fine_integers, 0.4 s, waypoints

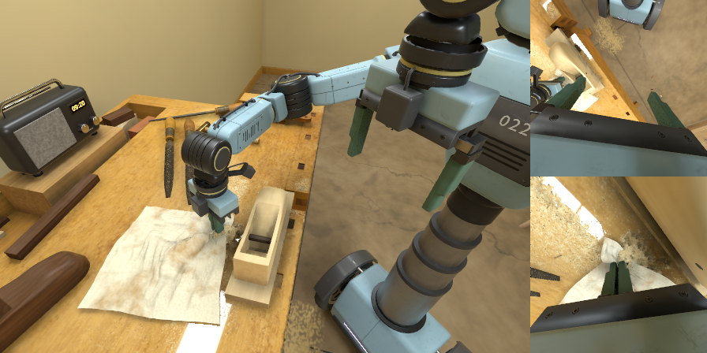R 569 -271 13, 1 1 -100, -23 97 1, 3. L 413 -16 300, 0 0 -100, 0 100 0, 110. Camera 692 128 517, -40 -64 -65, -85 52 2
56925,-27121,1349,-3613,31111,107,256,41343,-1608,29959,-9,31412,-5,11000

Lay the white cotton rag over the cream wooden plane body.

56901,-26967,4904,-3609,31042,130,520,41415,-1633,29937,-10,31418,-2,11000
